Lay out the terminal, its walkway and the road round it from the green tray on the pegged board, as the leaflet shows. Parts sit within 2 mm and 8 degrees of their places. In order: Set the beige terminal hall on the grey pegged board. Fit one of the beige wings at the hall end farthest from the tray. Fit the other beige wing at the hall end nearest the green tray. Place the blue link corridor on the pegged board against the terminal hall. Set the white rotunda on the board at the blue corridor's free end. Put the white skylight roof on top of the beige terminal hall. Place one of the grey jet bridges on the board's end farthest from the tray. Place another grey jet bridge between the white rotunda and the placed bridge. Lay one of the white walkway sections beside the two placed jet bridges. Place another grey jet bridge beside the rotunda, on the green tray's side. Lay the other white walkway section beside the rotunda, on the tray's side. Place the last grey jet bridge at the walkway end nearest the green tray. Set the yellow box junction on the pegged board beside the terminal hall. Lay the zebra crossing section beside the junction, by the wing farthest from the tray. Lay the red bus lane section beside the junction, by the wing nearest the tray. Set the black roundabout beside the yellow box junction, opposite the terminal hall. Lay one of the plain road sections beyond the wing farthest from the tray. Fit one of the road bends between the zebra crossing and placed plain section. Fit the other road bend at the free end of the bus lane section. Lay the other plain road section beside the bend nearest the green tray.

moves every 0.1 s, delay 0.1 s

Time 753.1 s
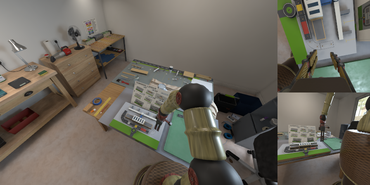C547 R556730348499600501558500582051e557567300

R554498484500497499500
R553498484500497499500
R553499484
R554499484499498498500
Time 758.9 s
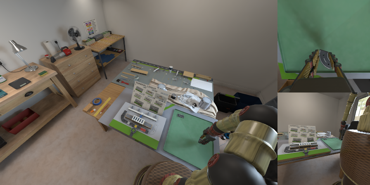C547 R648737320501600500539499592036e611577285

R448492508500496501500
R447497509500496501500
R447500508500495501500
R446499508500495501500
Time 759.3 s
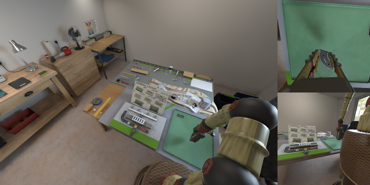C547 R627734324501600500534500594036e599571287

R446498508500496501500
R446499509500496501500
R446500508501496501500e470500508
R446499508501496501500e470500507
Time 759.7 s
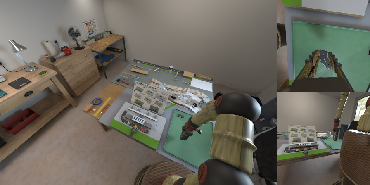C547 R605734328501600499527500596036e587568291

R446499508500495501500
R447498509500495501500
R447500509500496502500
R447499509500496502500
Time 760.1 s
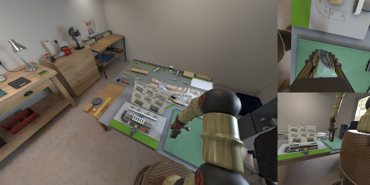C547 R582733332502600500521500598036e573567294

R447499509500496501500
R447499509501496501500
R447499508500496502500
R447499508500496502500
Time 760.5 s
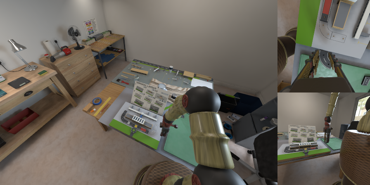C547 R560733336502600500515500599036e559566297

R448501509500496502500
R451504509500496501500
R462509507
R473514505
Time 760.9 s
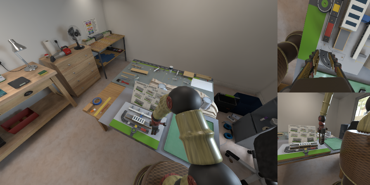C547 R539735340502600499509500600036e546568299

R487518502
R496517501
R501510499
hold
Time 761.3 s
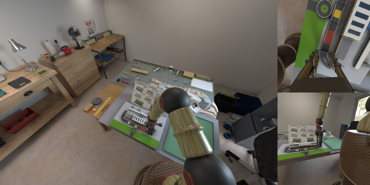C547 R534742340501600499509501600036e541574303

hold
hold
hold
hold
hold
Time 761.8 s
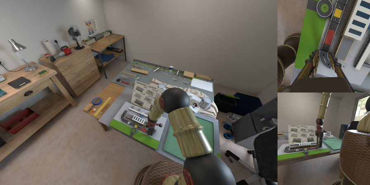C547 R534742341501600500509500600036e541575304

hold
R502499499
hold
hold
R501498499
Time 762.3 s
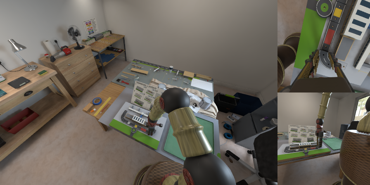C547 R534742341501600500509500600036e541575304

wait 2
R501499500
R501500501
R501500501501500501500
R501500500
R501501499
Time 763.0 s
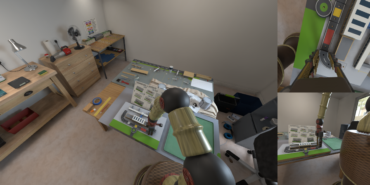C547 R534743341500600500509500600036e542575304

R501502499
R501502499
R501502499
R500502499
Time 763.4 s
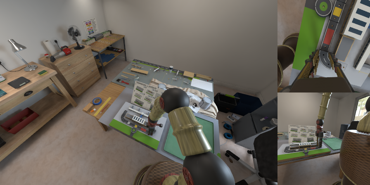C547 R534744341500600500509500600036e542576305

R500502499500500500500
R501502499
R501501500
R501500500
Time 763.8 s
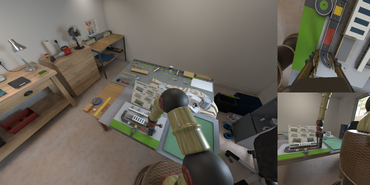C547 R534746341500600500509500600036e542578306

hold
hold
R500499499500500500510
R500499499500500500503
hold
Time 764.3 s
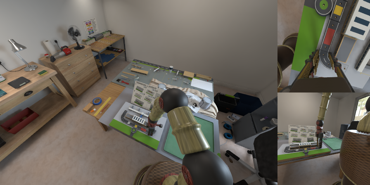C547 R534746341500600500509500600036e542578306

R501499499
hold
hold
hold
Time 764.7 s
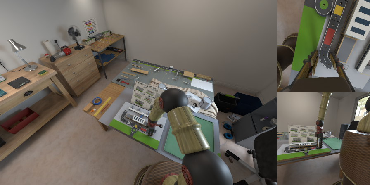C547 R534746341500600500509500600042e542578306

hold
hold
R500491499
R501483499e500489497
R503477500
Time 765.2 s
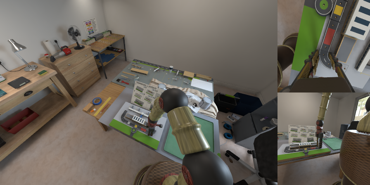C547 R534745341500600500509500600040e542577305

R508476501500500500509
R521480507500501500500
R534485514500502500500
R545491517500502500500
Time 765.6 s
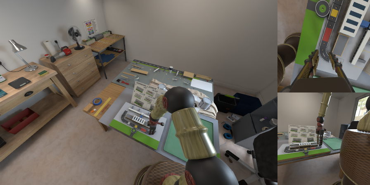C547 R539738343500600500510500600040e545572302

R549495519500503500500
R551498519500503500500
R551499519500504499500
R551499520500504499500
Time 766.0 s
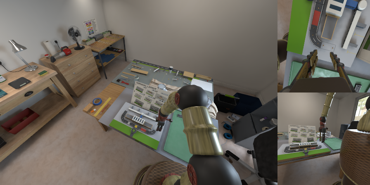C547 R558736351499600500514500599049e558572304

R551499520500503499500
R551499520500503499500
R550498521501504499500
R550499522501504499500
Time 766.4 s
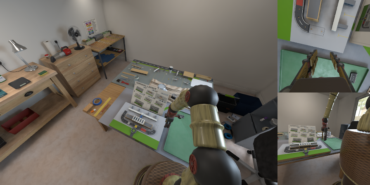C547 R579736359499600499519501598049e570575308

R550499523500503499500
R549499524500503499500
R547498525501504499500
R544498524501504499500
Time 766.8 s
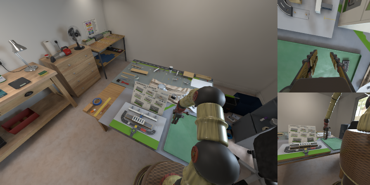C547 R600736369499600499523501597049e581581311

R539498523
R530499518500502499500
R521499512
R513498508501501499500
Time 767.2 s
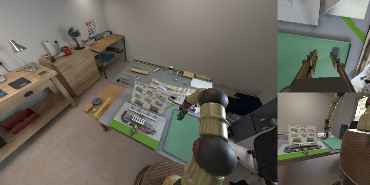C547 R616736379499600499528501596049e589587314

R511498507501501499500
R519501512501502499500
R527506517500502499500
R527515518500502500500
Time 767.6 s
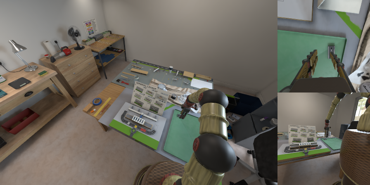C547 R624736383500600500530500596049e593591316

R522522514
R513522507
R505514503
R499506500
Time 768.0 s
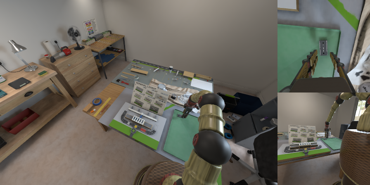C547 R633745389499600499531501595049e598603320

hold
hold
hold
R500499499
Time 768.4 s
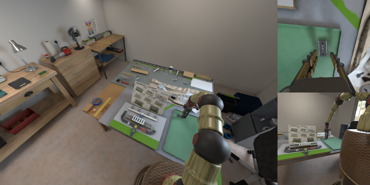C547 R633747389500600500531500595049e599604321

hold
hold
hold
R498497499
R497497499
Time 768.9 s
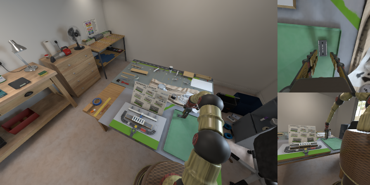C547 R633747389500600500531500595049e599604321

hold
R498498499
hold
hold
R498503498
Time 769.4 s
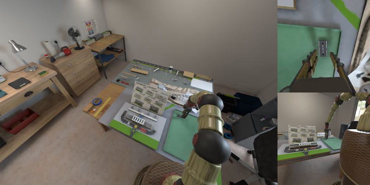C547 R632747389500600500531500595049e599604321

R497508497
R497509497
R499506499
R499504499
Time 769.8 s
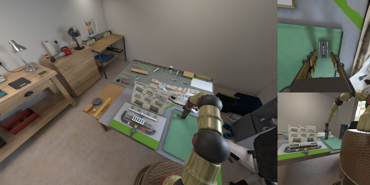C547 R632750389500600500531500595049e599606321

R499504499
hold
hold
R499497500500500499478
